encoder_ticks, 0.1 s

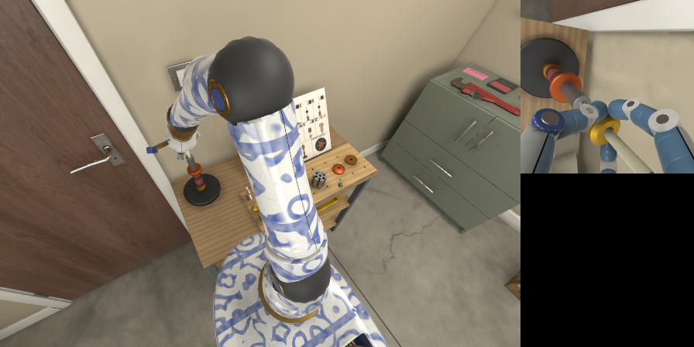R joints -3 21 9 115 -6 12 35, 589 104 297, 52 13 -84, 81 -37 45, 24, tips 0 -9 146, 9 5 146, -35 22 148. Torso joints 593. Base. Head -29 54. Camera 4 116 868, 51 -28 -81, -48 -88 0
2013,2285,2145,3358,1983,2184,2450,24,0,-9,146,9,5,146,-35,22,148,593,0,0,2048,1723,2666

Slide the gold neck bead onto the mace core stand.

1993,2328,2121,3378,1973,2119,2459,10,0,-3,143,9,5,146,-24,14,146,593,0,0,2048,1724,2665
